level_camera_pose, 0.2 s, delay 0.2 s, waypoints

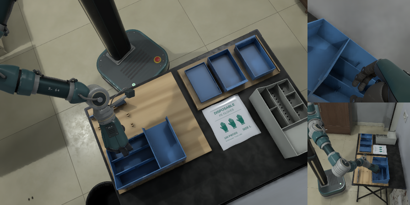R -189 911 127, 7 98 -18, 36 -19 -91, 15, tips 15 32 124, 24 62 125, 6 62 125, -10 41 66, -22 40 58. Base. Camera 1004, -10 95 29, 99 10 0
R453728282507598482536481409015t500500500i500500500m500500500r500500500l500500500 B500500500

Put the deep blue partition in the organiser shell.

R450727294511596473535471411015
